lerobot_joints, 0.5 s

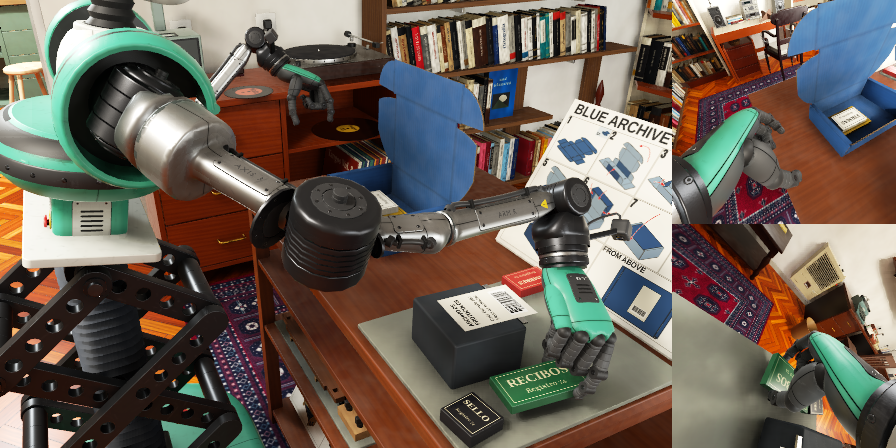R joints 66 60 -57 70 39 -105 99, 499 -553 776, -21 3 -98, -16 -99 1, 33, tips 15 13 124, 15 77 125, 6 44 66, -10 41 58, -21 40 52. L joints 26 28 16 114 60 -96 11, 502 273 891, -8 -46 -88, -99 15 1, 44, tips 15 -6 124, 15 -87 126, 6 -43 74, -10 -40 66, -21 -39 60. Torso joints 181. Base. Camera -4 -962 1298, 37 81 -46, 91 -42 -2
{"right_j1.pos": 65.7, "right_j2.pos": 59.5, "right_j3.pos": -56.9, "right_j4.pos": 70.3, "right_j5.pos": 39.3, "right_j6.pos": -105.1, "right_j7.pos": 98.5, "right_grip.pos": 34, "right_thumb_x.pos": 15.1, "right_thumb_y.pos": 12.5, "right_thumb_z.pos": 124.4, "right_index_x.pos": 15.2, "right_index_y.pos": 76.9, "right_index_z.pos": 125.3, "right_middle_x.pos": 6.3, "right_middle_y.pos": 43.7, "right_middle_z.pos": 65.6, "right_ring_x.pos": -9.8, "right_ring_y.pos": 40.8, "right_ring_z.pos": 57.7, "right_little_x.pos": -21.2, "right_little_y.pos": 39.8, "right_little_z.pos": 52.4, "left_j1.pos": 25.8, "left_j2.pos": 28.4, "left_j3.pos": 16.2, "left_j4.pos": 113.9, "left_j5.pos": 59.9, "left_j6.pos": -95.8, "left_j7.pos": 11.2, "left_grip.pos": 46, "left_thumb_x.pos": 15.3, "left_thumb_y.pos": -6.4, "left_thumb_z.pos": 124.1, "left_index_x.pos": 15.3, "left_index_y.pos": -87.2, "left_index_z.pos": 125.6, "left_middle_x.pos": 6.1, "left_middle_y.pos": -43.4, "left_middle_z.pos": 74.4, "left_ring_x.pos": -9.8, "left_ring_y.pos": -40.0, "left_ring_z.pos": 66.3, "left_little_x.pos": -21.4, "left_little_y.pos": -38.9, "left_little_z.pos": 59.6, "t1.pos": 181.0, "forward.pos": 0.0, "left.pos": 0.0, "turn_left.pos": 0.0}

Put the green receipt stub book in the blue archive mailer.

{"right_j1.pos": 70.9, "right_j2.pos": 61.9, "right_j3.pos": -54.0, "right_j4.pos": 74.5, "right_j5.pos": 39.0, "right_j6.pos": -113.2, "right_j7.pos": 94.3, "right_grip.pos": 19, "right_thumb_x.pos": 17.9, "right_thumb_y.pos": 45.8, "right_thumb_z.pos": 116.4, "right_index_x.pos": 19.1, "right_index_y.pos": 44.8, "right_index_z.pos": 115.4, "right_middle_x.pos": 6.4, "right_middle_y.pos": 44.7, "right_middle_z.pos": 62.7, "right_ring_x.pos": -9.8, "right_ring_y.pos": 42.4, "right_ring_z.pos": 55.7, "right_little_x.pos": -21.5, "right_little_y.pos": 41.5, "right_little_z.pos": 50.6, "left_j1.pos": 25.8, "left_j2.pos": 28.4, "left_j3.pos": 16.2, "left_j4.pos": 113.9, "left_j5.pos": 59.9, "left_j6.pos": -95.8, "left_j7.pos": 11.2, "left_grip.pos": 45, "left_thumb_x.pos": 14.6, "left_thumb_y.pos": -7.1, "left_thumb_z.pos": 124.2, "left_index_x.pos": 15.2, "left_index_y.pos": -87.8, "left_index_z.pos": 125.2, "left_middle_x.pos": 6.1, "left_middle_y.pos": -43.5, "left_middle_z.pos": 74.3, "left_ring_x.pos": -9.9, "left_ring_y.pos": -40.0, "left_ring_z.pos": 65.4, "left_little_x.pos": -21.2, "left_little_y.pos": -38.9, "left_little_z.pos": 59.7, "t1.pos": 181.0, "forward.pos": 0.0, "left.pos": 0.0, "turn_left.pos": 0.0}
